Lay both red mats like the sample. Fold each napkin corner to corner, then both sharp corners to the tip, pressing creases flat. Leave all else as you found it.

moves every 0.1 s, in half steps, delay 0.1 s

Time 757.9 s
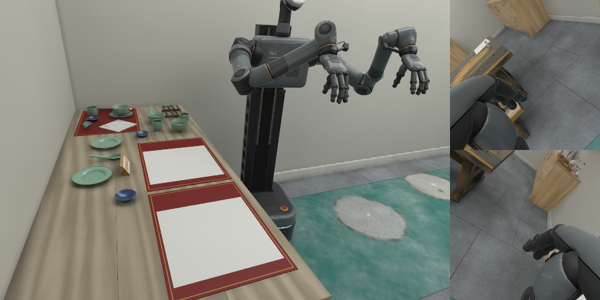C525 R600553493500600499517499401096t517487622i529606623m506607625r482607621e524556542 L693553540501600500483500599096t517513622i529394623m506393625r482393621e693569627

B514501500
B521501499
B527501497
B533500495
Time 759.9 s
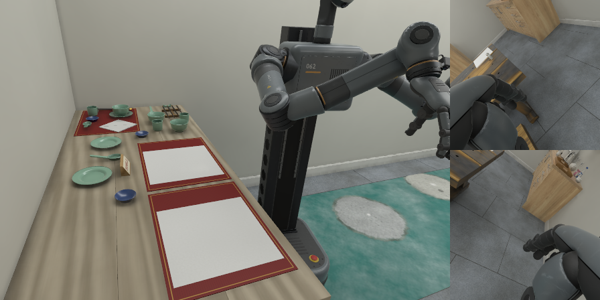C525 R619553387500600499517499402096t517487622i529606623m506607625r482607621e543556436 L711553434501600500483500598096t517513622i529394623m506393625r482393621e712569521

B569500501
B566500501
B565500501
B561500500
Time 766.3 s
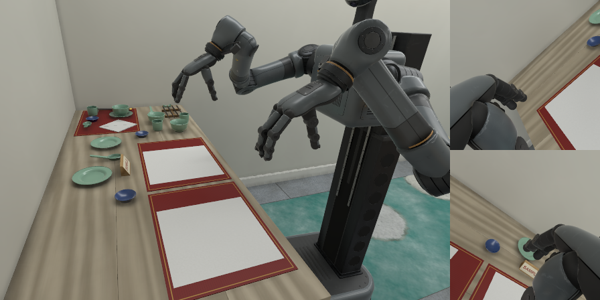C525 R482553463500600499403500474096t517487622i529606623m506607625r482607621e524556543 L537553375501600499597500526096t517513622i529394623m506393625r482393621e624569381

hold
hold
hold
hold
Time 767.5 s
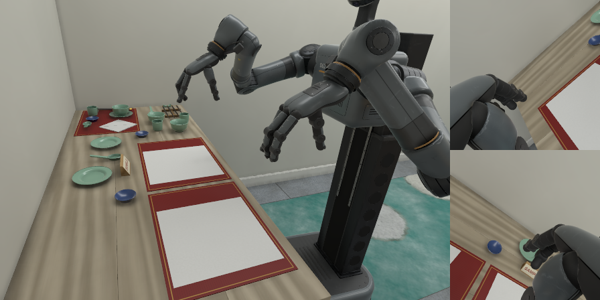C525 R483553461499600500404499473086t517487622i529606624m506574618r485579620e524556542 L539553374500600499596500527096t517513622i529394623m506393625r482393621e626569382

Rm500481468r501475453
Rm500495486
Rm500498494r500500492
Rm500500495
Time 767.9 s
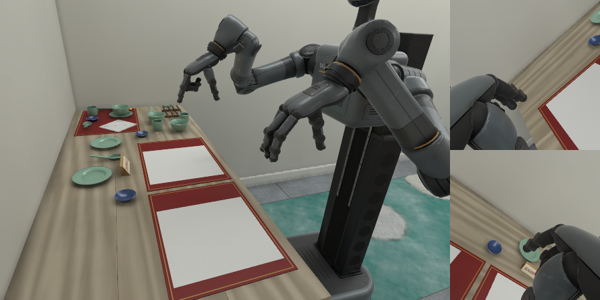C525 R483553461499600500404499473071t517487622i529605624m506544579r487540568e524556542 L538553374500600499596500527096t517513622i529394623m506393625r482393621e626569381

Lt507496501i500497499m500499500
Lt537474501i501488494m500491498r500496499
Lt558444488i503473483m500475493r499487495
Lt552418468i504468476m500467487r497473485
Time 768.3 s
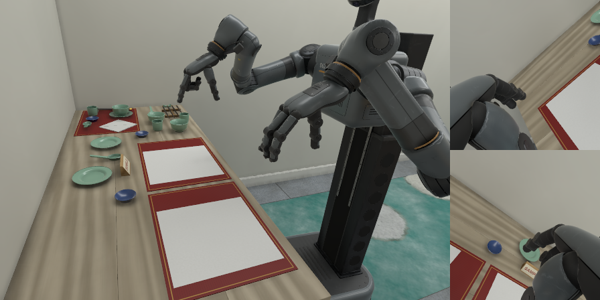C525 R483553461499600500404499473071t517487622i529605624m506544575r487540567e524556542 L539553374500600499596500527096t539500624i530388621m506388624r482391621e626569381

Lt513411453i503476481m500470484r497470480
Lt484434462m500478484
Li501494494m500488489r499489490
Li500498497m500494494r499495495
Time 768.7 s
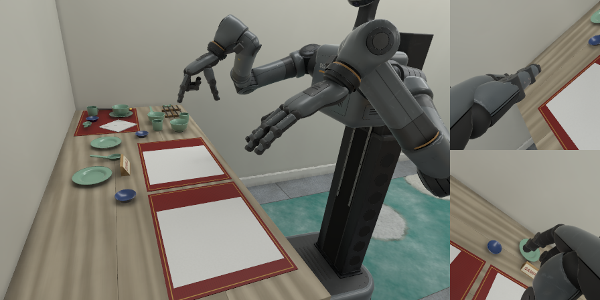C525 R483553461499600500404499473071t517487622i529605624m506544575r487540567e524556542 L538553374500600499596500527031t569404577i533363603m506351605r479359601e626569381

Ri500499501 Lt493496498i501495494
R501504506500498500500t500506502i499489502 L493504504m500499499e505494497
R500510513500496500500t500511502i498483502 L480512510501504502500e513484491
R499520525500494500500t500512501i499486500 L459526521500506504500e505486493
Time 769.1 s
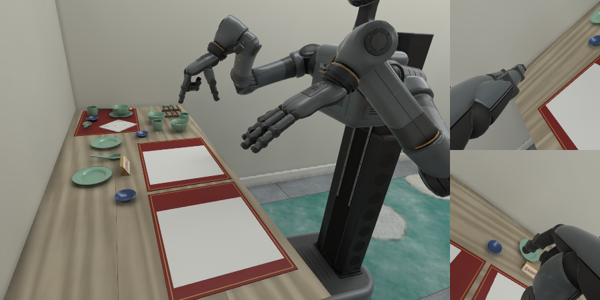C525 R483553462499600500404499472065t517490623i528598625m506544575r487540567e524556543 L537554374500600499596500526028t558397574i533358597m506347602r478356597e626568381

R498528537501492497500t500512500i499491499 L437540530500510504500
R497534547501488497500t500510500i499491500 L422548535501512506500
R496542554500486500500t500512500i500494500 L417552540502514508500e456524516
R496544558500486500500t500512500i500495500 L420552545500514509500e454530519
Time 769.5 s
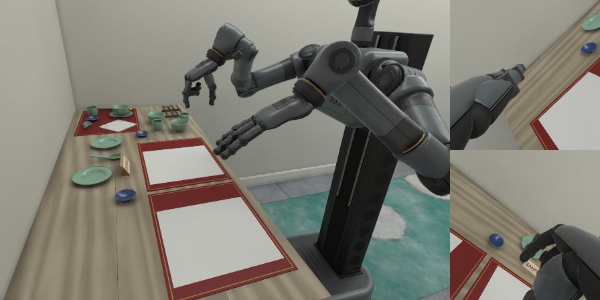C525 R482560470500600500406500465043t517505624i527584625m506544575r487540567e526561551 L523563380497600500598503519028t558397574i533357597m506347602r478356597e624567380

R497544560501486497500i500495500 L425552552500512509500e458526519
R494546559501486497500t500502500 L432554560500512509500e463524521
R490548559502484499500t500501500 L435554567500514509500
R490548559502484499500t500498500 L445552573500514509500
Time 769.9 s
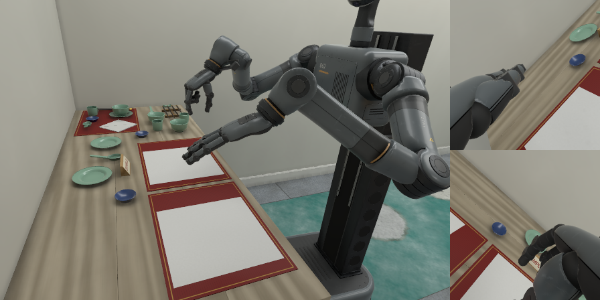C525 R481570483501600501411501455031t517514624i526578625m506544575r487540567e531568565 L507575391492600501599508509028t558397574i533357596m506347602r478356597e614572384

R488548560501486497500t500505499i499493499m500500499r500500499 L452552583502514508500
R487546558501486497500t500501500i500499500m500499500 L460550585501512506500
R487546558502484499500i500501500 L464550588501512506500
R490546559502484499500m500500501 L471550589502514508500
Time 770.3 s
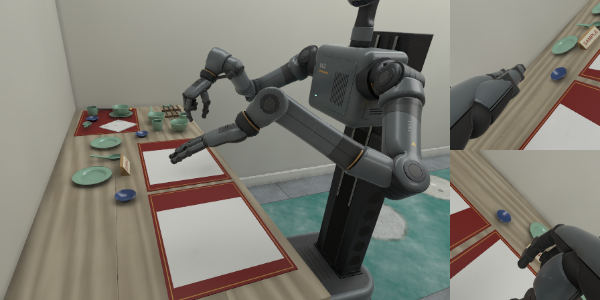C525 R478580496502600502417503445027t517516623i526575625m506544574r487540566e538572577 L496586409487599502599513500028t558397574i533357596m506347602r478356597e608578390

R492546560500484500500r500500501 L476552591500514509500
R497546560500486500500 L484552591500512509500
R500544561501486497500 L489552593502512508500
R502544562501486497500 L495552592501514506500
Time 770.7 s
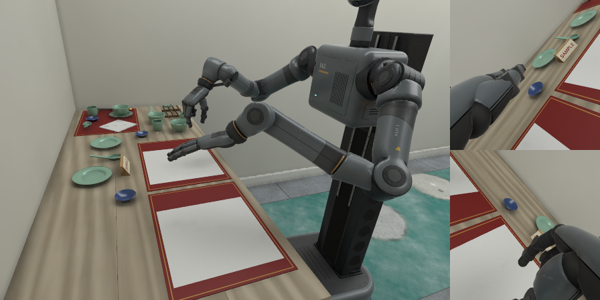C525 R476590509502600503424503436029t517515624i526577625m506544575r487540567e546575587 L491597428482598504598519490028t558397574i533357596m506347602r478356597e604584397

R504544561502486499500 L499552590501514506500
R506544560502486499500 L502554591502514508500
R508544561502486499500 L503554590502514508500
R508544561501486497500 L503556590501514506500
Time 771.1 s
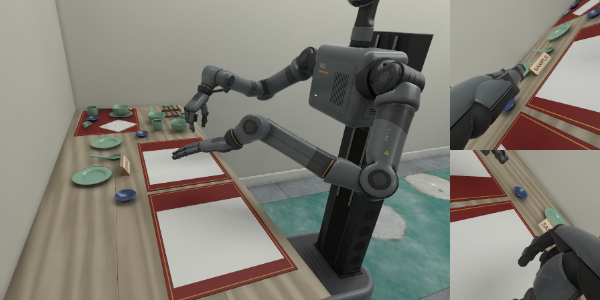C525 R477600522503600504431505428029t517515624i526577625m506544575r487540567e554575596 L490609449477597506595524480028t558397574i533357596m506347602r478356597e604590405

R508546561501484497500 L501556589501514506500
R508544559502484499500 L498558589502514508500
R509544558502486499500 L498560589502514508500
R509540554500488500500 L499560586502514508500
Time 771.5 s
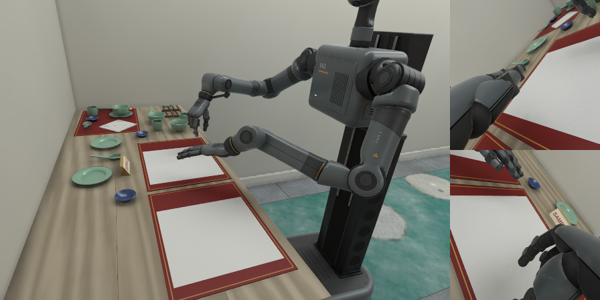C525 R479610535503600505440506420029t517515624i526577625m506544575r487540567e562574603 L489621468473596510591528470028t558397574i533357596m506347602r478356597e603596414

R508534547500490500500 L499558581502514508500
R507528537501490497500 L498548566501512506500
R505522527501492497500 L499532546501510506500
R503512514 L499518525
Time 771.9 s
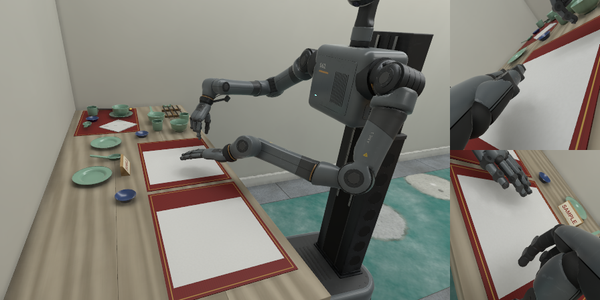C525 R480617544504600506447507416029t517515624i526577625m506544575r487540567e567573606 L488633484470594513586533462028t558397574i533357596m506347602r478356597e602599424

R501504506
hold
R502500499
hold
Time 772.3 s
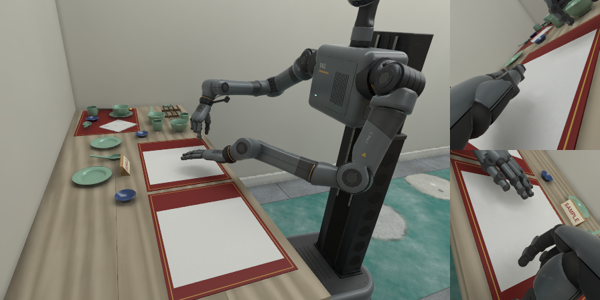C525 R480618546504600506448507415029t517515624i526577625m506544575r487540567e567573607 L488634486469594513585534460028t558397574i533357596m506347602r478356597e601600426

L500500500
R500502500 L500502500
R500512500 L499512498
R501524497 L498524496
R501538497 L500538496
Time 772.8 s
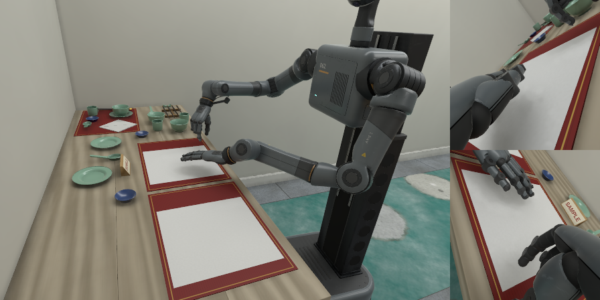C525 R480620546504600506447507415029t517515624i526577625m506544575r487540567e567573607 L488636486469594513585534460028t558397574i533357596m506347602r478356597e601600426

R499544498 L500544496500498500500
R502536499 L499536498
R502522499 L500522500
R500510500 L500510500
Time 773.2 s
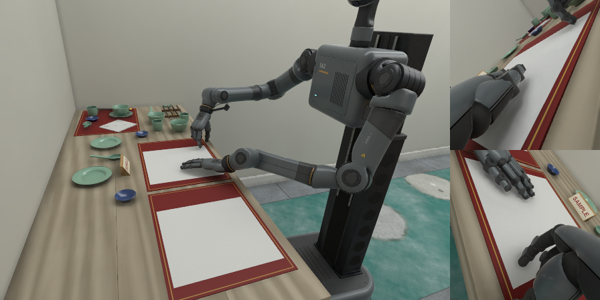C525 R480628545504600506448507415029t517515624i526577625m506544575r487540567e568576605 L488644485469594513586534461028t558397574i533357596m506347602r478356597e602601429

hold
Ri500501500 L499502498
Ri500502500
Lm500501501
L500502500499500498500
Ri500502501 L497504499
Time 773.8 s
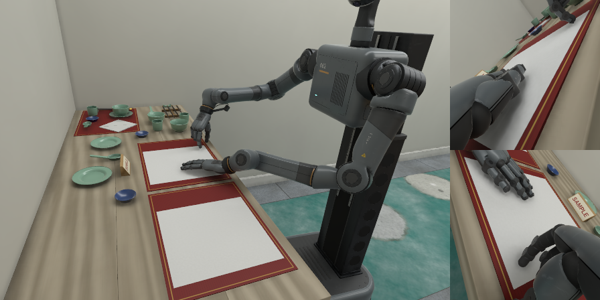C525 R480628545503600505447506415029t517515624i526576624m506544575r487540567e568576605 L488645485468594513586534461029t558397574i533357596m506346600r478356597e603601429

Lm500502502
Ri500503501
hold
Li500501501m500502503
hold
R507506501502502499500 L504502498499502498500r500501500
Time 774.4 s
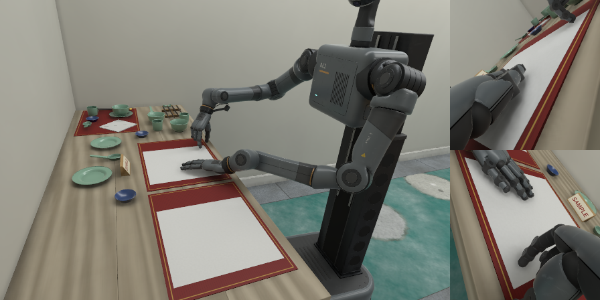C525 R480628545503600505447506415029t517515624i526577625m506544575r487540567e568576605 L488645485468594513585534461029t558397574i533357596m506346600r478355597e602601429

R518504500502508499500i500504500 L507502496499504498500m500503503
R538504499502512499500 L518502495501508497500
R558504495502512499500 L529502494501514497500i500501501
R572508495493512504500 L535502493499516498500m500503504
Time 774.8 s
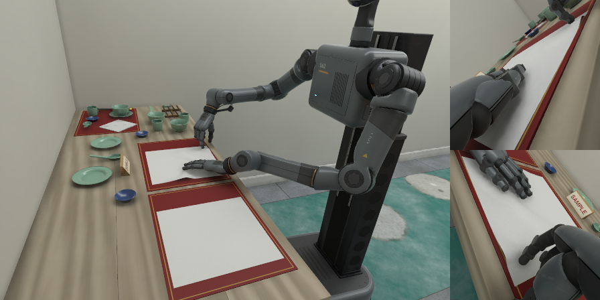C525 R485628545503600505442506419031t517515624i527580625m506544575r487540567e572577607 L491645484469594515584534457029t558397574i533357596m506346600r478356597e603600426

R575514498484512513500i500499500 L534502492499518498500
R565518500478508518500i500498500 L530502494499516498500
R546516501476504519500t500501500i500500501 L521502496499510498500i500501501m500504504
R523510502474500520500t500503500i500495500 L511504499499506498500
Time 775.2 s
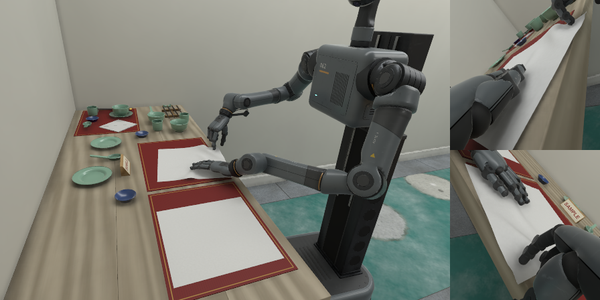C525 R499630544493599491437489423031t517515624i527581625m506544575r487540567e592578611 L497644483471594518578534448028t558397574i533357596m506346601r478356597e605597416

R507506501473500523500t500504500
R500506500473500523500t500504500i500495499
R499506498472500523500t500500499i500499500 Lm500504504
R497506499475500522500t500504499i500495499m500500499r500500499 Li500499500
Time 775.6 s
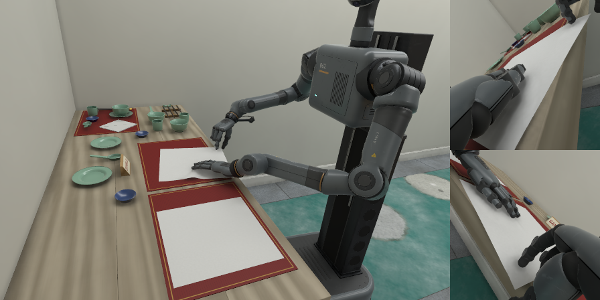C525 R500631543478593472441464428025t517518624i526576625m506544575r487540567e603578611 L498644483471594518577534447028t558397574i533358597m506347601r478356597e605597414

R496504497481500516500t500501500i500498500m500500499
R497502495489500510500t500503500i500495500m500499500 L500494500
R497498495t500504501i500496501m500500501 L500482500i500501500m500504505
R496496497t500509500i499491500 L508462498499500498500i500500499
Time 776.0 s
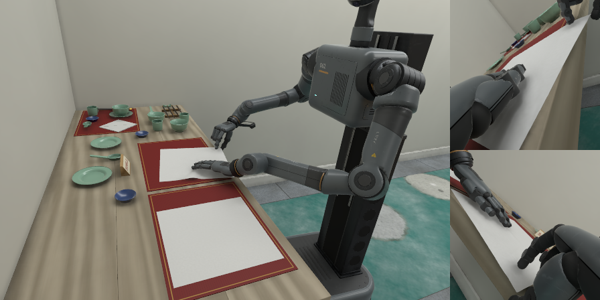C525 R499631542468586460445449434021t517520623i526572625m506544575r487540566e606579610 L498644483471594518578534447028t558397574i533357596m506349603r478356597e605596414

R495496496t500503500i500497500m500500499 L521444494499498498500i500501500m500499499
R497496495t500508498i499492498m500500497r500500498 L546446488498494496500i500499500m500497497
R499496494t500503500i500495500m500500499r500500501 L568462479497490495500
R500494496t500508500i500496500m500500501r500500501 L583474473496486493500m500498498e574502478
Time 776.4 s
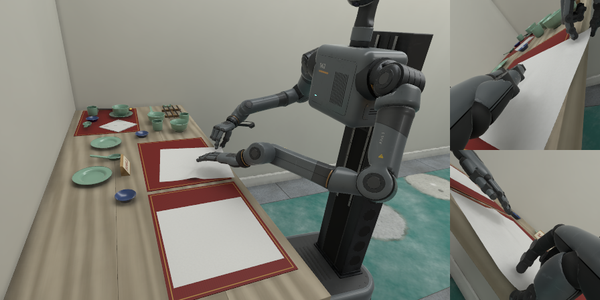C525 R499630541468586461445449433009t517528623i525564624m506544573r487540565e606579609 L505633481473595517580532449028t558397574i533357596m506348603r478356597e609595410

R498490496t500501501i500498501 L589478473496486493500i500500499e579498480
R495488496t500503500i500496500 L586478474496488493500e578496485
R495488496t500503500i500495500 L581480474496488493500
R498492496t500504500i500495500 L566484480496490493500i500499498
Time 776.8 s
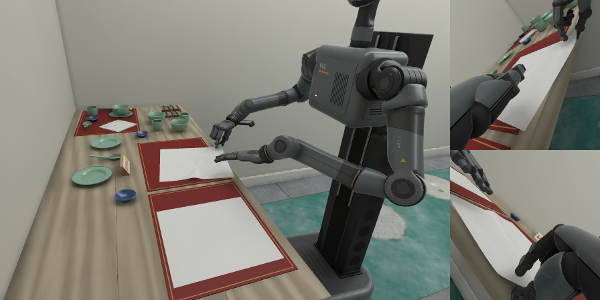C525 R498628540468586461445449433003t517532623i525560625m506544575r487540567e605579610 L524628475476596512586527457028t558397574i533358598m506347602r478356597e626595407

R498496496t500504500i500495500 L545490486497494495500
Rt500504500i500495500 L523496493
Rt500504500i500494500 L508500498
R498490496501500497500t500504500i500494499
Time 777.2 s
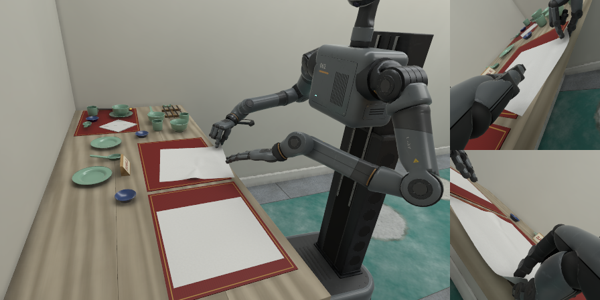C525 R498627539468586461445449433000t517537623i524554625m506544575r487540567e604579610 L533627473478597509588524460027t558397574i533359599m506347602r478356597e636594406

R496472493504502495500t500504500i500494498 L500500500
R492448484510502493500t500505500i500495498
R485426474514502488500t500506500
R476414465517504485500t500507500
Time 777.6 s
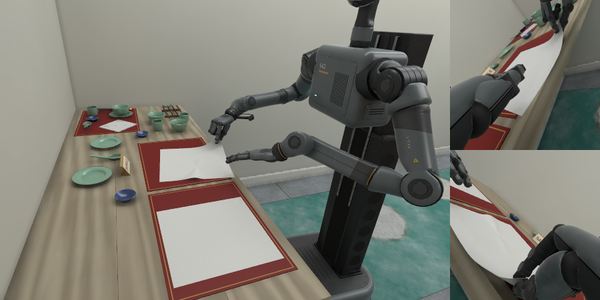C525 R497620537472590465443455431000t516539624i524551625m506544575r487540567e603577611 L533626473478597509588524460027t558397574i533359599m506347602r478356597e636594405

R471412456517506485500t501505498i500498499
R465418448517506485500t501509497i499492498m500500499r500500499
R459426442517506485500t502513495i499488495m500500497r500500497
R454434436517504485500t502514495i499487495
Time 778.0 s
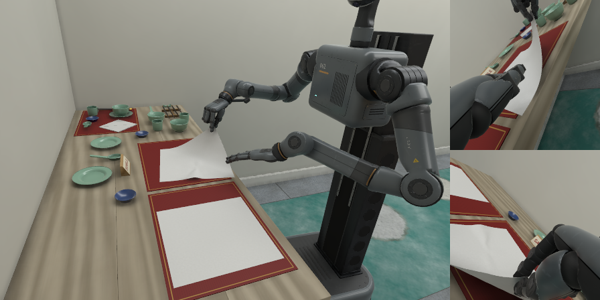C525 R491602528481596479436472429000t516540624i524551625m506544574r487540566e588579609 L533627473478597509588524459027t558397574i533359599m506347602r478356597e636594405

R450444429516504483500m500500497r500500497
R446454424516504483500m500500497r500500497
R444462421517504485500m500500497r500500497e377482426
R442474417515504486500m500500497r500500497
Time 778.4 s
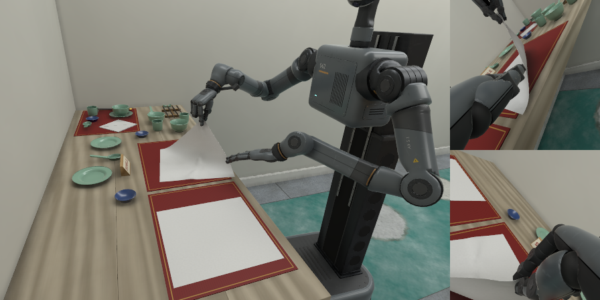C525 R480591513493599492431490429000t515541624i524551625m506544570r487540562e560576600 L533627473478597509588524460027t558397574i533359599m506347602r478356597e636594406

R441488415514504484500m500500497r500500497
R442504417514504484500m500500497
R442518417515504486500m500500497r500501498
R444532421515504486500m500500497r500501498
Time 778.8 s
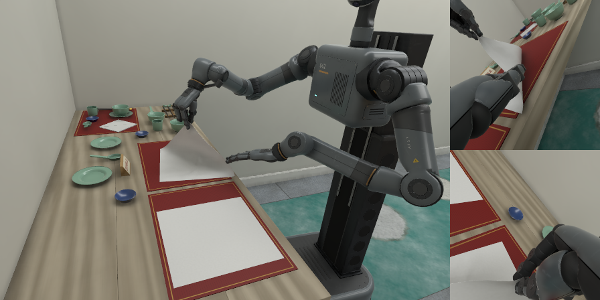C525 R468590496506600505428507431000t515542624i524551625m506544567r487540559e538571579 L533627473478597509588524460027t558397574i533359599m506347602r478356597e636594406

R448544425513504486500
R451556431510504488500m500501498r500501499
R455566438509504491500
R461574446506504495500r500501499
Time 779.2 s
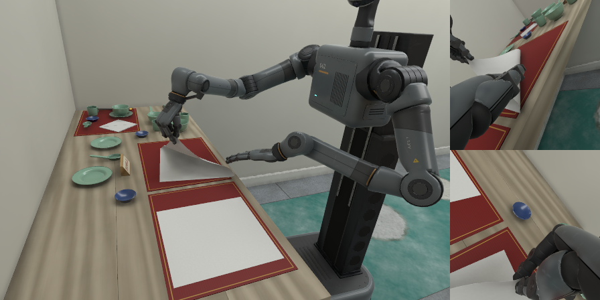C525 R458600480517597515428522435000t515542624i524551625m506544564r487542557e528565557 L533627473478597509588524460027t558397574i533359599m506347602r478356597e636594406

R467580454504502498500r500501499
R476574465500502500500
R484556477
R492534488
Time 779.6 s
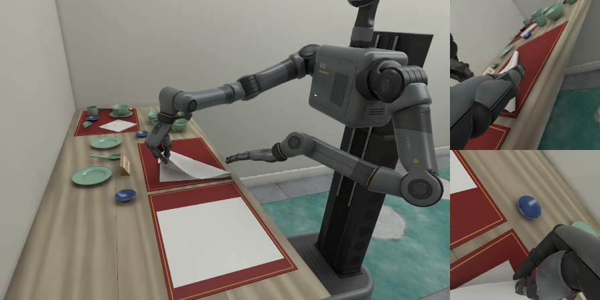C525 R452615471520596518427527437000t515542624i524551625m506545563r486543556e527561538 L533627473478597509588524460027t558397574i533359599m506347602r478356597e636594406

R496514497
hold
hold
R500500500500502500500
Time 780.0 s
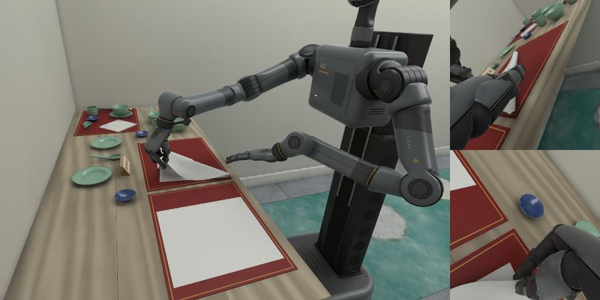C525 R451618470519597517427526437000t515542624i524551625m506545563r486543556e528561535 L533627473478597509588524460027t558397574i533359599m506347602r478356597e636594405

hold
hold
L503498501
hold
hold
